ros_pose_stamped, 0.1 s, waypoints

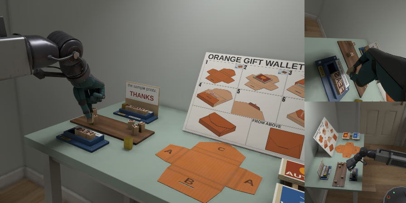R 689 -190 82, 5 -19 -98, 96 26 -1, 0, tips 15 33 121, 16 62 122, 7 31 72, -8 29 66, -17 31 57. Base. Camera 81 -575 343, 91 29 -29, 31 -95 6
pose: {position: {x: 0.6886, y: -0.1900, z: 0.0824}, orientation: {x: 0.604, y: 0.791, z: -0.063, w: 0.076}}
gripper: {position: 0.0000}
thumb: {thumb_x: 0.0150, thumb_y: 0.0333, thumb_z: 0.1211}
index: {index_x: 0.0160, index_y: 0.0624, index_z: 0.1223}
middle: {middle_x: 0.0071, middle_y: 0.0315, middle_z: 0.0721}
ring: {ring_x: -0.0082, ring_y: 0.0287, ring_z: 0.0661}
little: {little_x: -0.0166, little_y: 0.0307, little_z: 0.0570}
base: {forward: 0.0000, left: 0.0000, turn_left: 0.000}

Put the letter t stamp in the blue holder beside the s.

pose: {position: {x: 0.6654, y: -0.1523, z: 0.0721}, orientation: {x: 0.767, y: 0.633, z: -0.081, w: 0.064}}
thumb: {thumb_x: 0.0200, thumb_y: 0.0674, thumb_z: 0.1016}
index: {index_x: 0.0231, index_y: 0.0249, index_z: 0.1042}
middle: {middle_x: 0.0070, middle_y: 0.0315, middle_z: 0.0710}
ring: {ring_x: -0.0083, ring_y: 0.0287, ring_z: 0.0641}
little: {little_x: -0.0163, little_y: 0.0308, little_z: 0.0578}
